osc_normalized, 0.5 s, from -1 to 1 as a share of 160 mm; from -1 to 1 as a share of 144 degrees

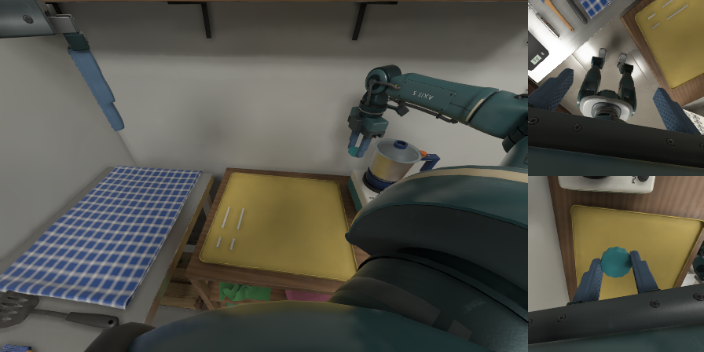R 353 -587 1076, 1 -1 -100, -92 39 -1, 38. L 351 33 1336, 0 0 -100, 0 -100 0, 110. Base. Head -35 42. Camera 98 -48 1427, 61 -43 -67, -57 -82 0

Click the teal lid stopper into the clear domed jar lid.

[-0.288, -0.772, 0.253, 0.002, 0.000, 0.014, 0.48, 0.000, 0.000, 0.000, 0.000, 0.000, 0.000, -1.00, 0.000, 0.000, 0.000, 0.000, 0.000]
